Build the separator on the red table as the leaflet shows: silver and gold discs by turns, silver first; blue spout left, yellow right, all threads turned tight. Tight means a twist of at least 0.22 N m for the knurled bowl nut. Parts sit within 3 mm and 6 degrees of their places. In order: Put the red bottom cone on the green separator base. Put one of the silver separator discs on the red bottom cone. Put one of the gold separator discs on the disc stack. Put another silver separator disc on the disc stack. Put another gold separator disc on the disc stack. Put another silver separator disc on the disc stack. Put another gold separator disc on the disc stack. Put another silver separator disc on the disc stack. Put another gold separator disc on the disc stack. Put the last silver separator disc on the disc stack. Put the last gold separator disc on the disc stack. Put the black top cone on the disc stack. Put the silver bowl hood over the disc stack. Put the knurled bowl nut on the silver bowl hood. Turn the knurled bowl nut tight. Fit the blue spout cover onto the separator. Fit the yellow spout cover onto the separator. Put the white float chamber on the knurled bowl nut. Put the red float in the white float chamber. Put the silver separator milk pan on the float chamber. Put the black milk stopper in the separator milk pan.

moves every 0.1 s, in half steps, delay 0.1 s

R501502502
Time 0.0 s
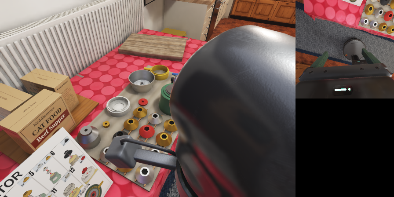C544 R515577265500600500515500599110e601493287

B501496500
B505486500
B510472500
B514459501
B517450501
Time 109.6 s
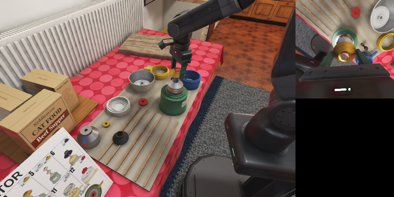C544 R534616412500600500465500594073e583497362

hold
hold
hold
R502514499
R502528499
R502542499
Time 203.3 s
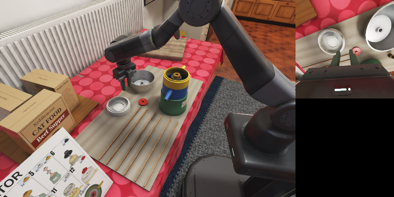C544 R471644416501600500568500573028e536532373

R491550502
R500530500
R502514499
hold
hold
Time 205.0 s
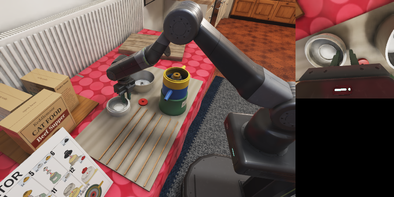C544 R469665417500600500568500573028e527547377

hold
hold
hold
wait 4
R502484499
R503462497
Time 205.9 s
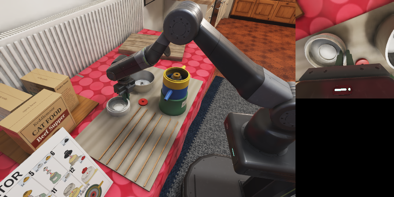C544 R469665417500600500568500573009e527547377

R512430498
R521408501
R535398502
R550402501
R561406502
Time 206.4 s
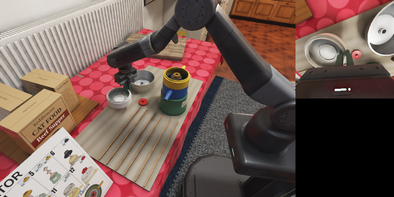C544 R474646417500600500568500573009e535533375

R569410503
R575416504
R579422503
R585428504
R588432504
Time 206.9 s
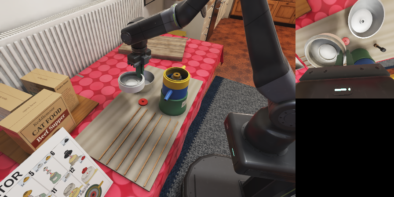C544 R492622419500600500568500573008e554514371

R592436506
R593440504
R598446504
R602454505
R605464506
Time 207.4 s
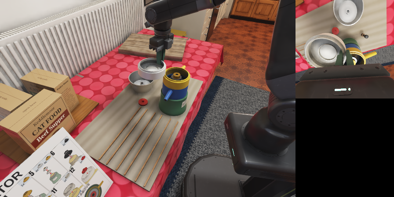C544 R517605420500600500568500573008e576500366

R605476506
R592502503
R572526504
R541534503
R516528500
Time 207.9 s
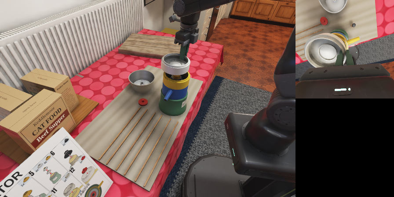C544 R542602422500600500568500573009e591495361

R503518497
hold
hold
hold
R499510498
R500518497
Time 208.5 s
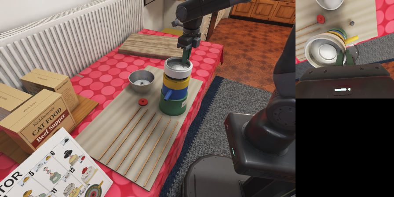C544 R544606422500600500568500573009e591495362

R500522497499500498500
R502522499
R500518500
R502512499
R500506497
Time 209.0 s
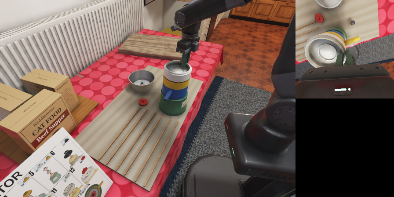C544 R544611422501600499568500573009e588496365

hold
hold
R502502499
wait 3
R500504497
hold
hold
R502500499
hold
hold
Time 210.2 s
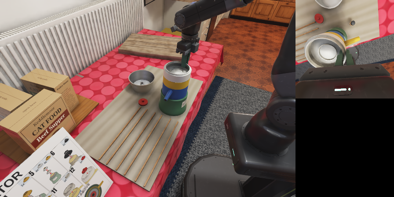C544 R544611422501600499568500573009e587496365

R500502497
R500502497500500500519
hold
hold
hold
hold
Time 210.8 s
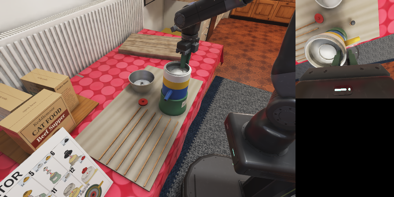C544 R544612422501600499568500573028e587496365

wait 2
R502490499
R502476499
R493458498503500500500
R479444496
R453446492500500500500
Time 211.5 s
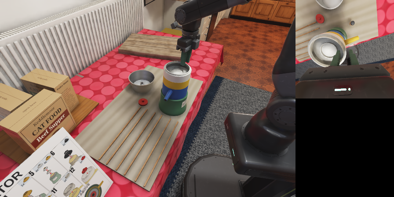C544 R543606422501600500568500573028e590495363

R424458492
R403480491
R397502490
R400524491
R406544491
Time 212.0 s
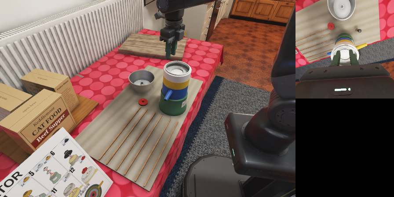C544 R523597420501600500568499573028e582498363

R416562491
R427576492
R441586494
R452594495
R465600495
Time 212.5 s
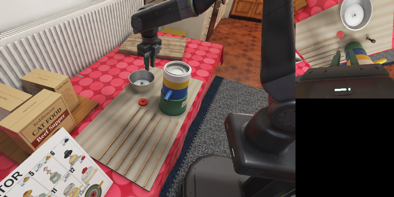C544 R501614418502600500568499573028e561508369

R473604496
R480604498500500503500
R486604498
R493596498
R497584497501500502500
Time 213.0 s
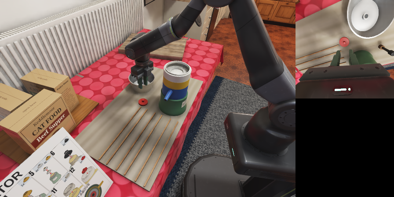C544 R493642418501600499568500573028e546522375

R499562498
R500540497
R502520499
hold
R502500499
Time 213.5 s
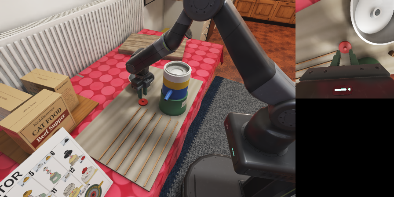C544 R492657418500600500568500573028e539530378

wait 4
R502498499
hold
hold
hold
R503514497
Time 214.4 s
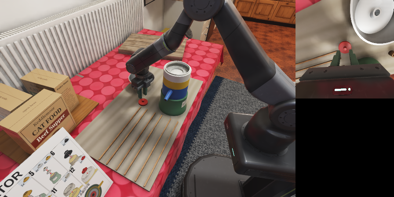C544 R492657418500600500568500573028e539530378

R505528496
R503538497
R502538499
R502528499
R502518499
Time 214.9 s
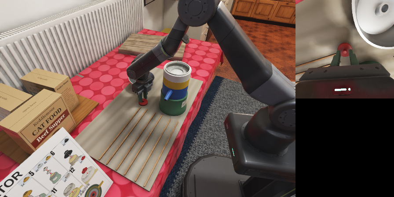C544 R493665417500600500568500573028e536534379

hold
hold
R502500499500500500480
hold
hold
hold
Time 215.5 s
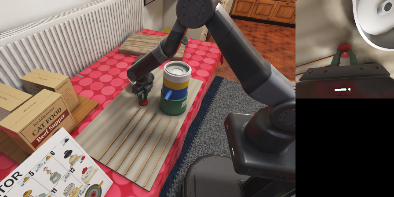C544 R493666417500600500568500573028e535536379

hold
hold
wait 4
R502482499
R502460499
R503430497
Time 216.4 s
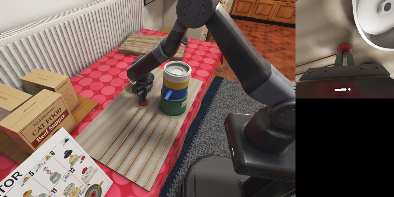C544 R493665417500600500568500573012e536535379

R506408498
R509392498
R513390497
R517390496
R523392494
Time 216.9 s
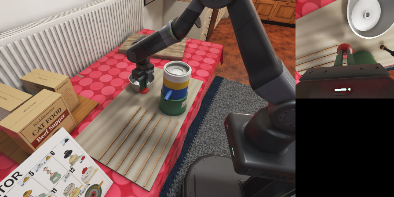C544 R494640417500600500568500573012e548520374

R531394493
R536396494
R546400494
R555404492
R565412489
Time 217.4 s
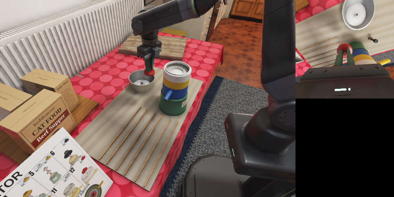C544 R503611416500600500568500573012e565505367

R577422487
R590442484
R597466484
R587502487
R568532489
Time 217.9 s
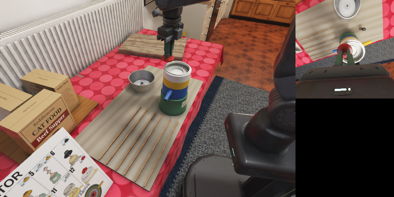C544 R525592413500600500568500573012e588495358

R538540493
R516532497
R503518500
hold
R500502497
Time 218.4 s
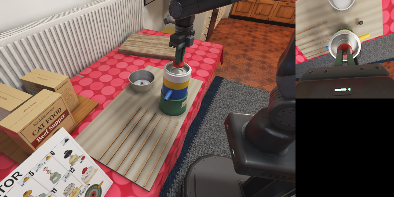C544 R534599412500600500568500573012e591494357

hold
hold
hold
R500518500
R501534502
R500542500
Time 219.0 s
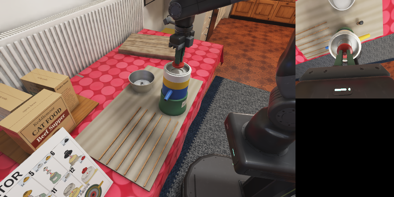C544 R534601411500600500568500573012e590494357

R502538499
R502530499
R502520499
R500510497
R500504497
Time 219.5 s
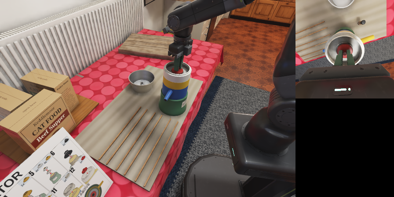C544 R534609412500600500568500573012e586496360

hold
hold
R502502499501500502514
hold
R502502499500500500500
hold
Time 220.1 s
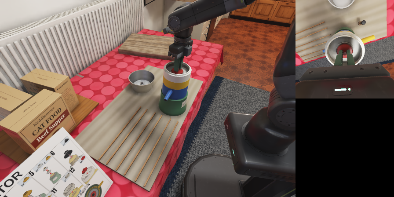C544 R534610412500600500568500573012e586496360

hold
hold
R500494500
R500478500
R495464504
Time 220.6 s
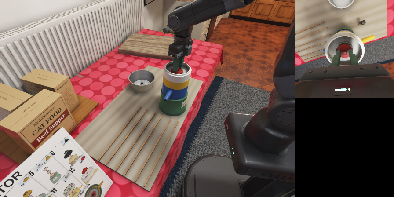C544 R534609412500600500568500573026e586496360

R486456514500498500500
R467466532500494500500
R446490551500492500500
R432514565500492500500
R427530569500492500500
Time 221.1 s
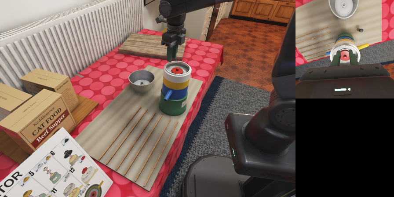C544 R525601420500600500565500576026e584497362

R430542566500490500500
R433548564501490502500
R436554561501490502518
R438560557501490502500
R441568555501490502500
